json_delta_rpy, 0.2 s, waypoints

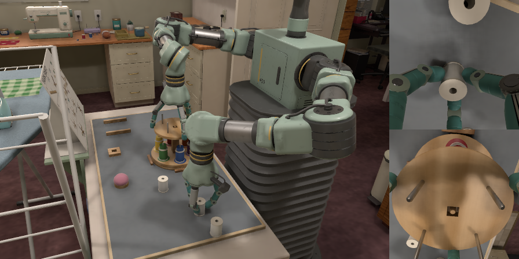R 452 0 136, 0 0 -100, -91 42 0, 137, tips 0 -78 147, 66 37 147, -66 37 147. L 473 294 44, 0 0 -100, 67 74 0, 25, tips 0 19 146, 18 -10 146, -18 -10 146. Base. Camera 723 910 638, -31 -82 -48, -94 34 2

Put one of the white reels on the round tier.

{"right": {"position": {"x": 0.1, "y": -0.8, "z": -6.3}, "grip": 0.86, "thumb": {"thumb_x": 0.0, "thumb_y": 10.9, "thumb_z": 2.7}, "index": {"index_x": -13.9, "index_y": -8.5, "index_z": 3.0}, "middle": {"middle_x": 13.8, "middle_y": -7.9, "middle_z": 3.0}}, "left": {"position": {"x": -0.1, "y": -0.1, "z": 0.0}, "grip": 0.07, "thumb": {"thumb_x": 0.0, "thumb_y": -8.4, "thumb_z": -3.6}, "index": {"index_x": -11.5, "index_y": 5.8, "index_z": -5.6}, "middle": {"middle_x": 12.2, "middle_y": 5.9, "middle_z": -5.8}}, "base": {"forward": -0.1, "left": 0.0, "turn_left": 0.0}}
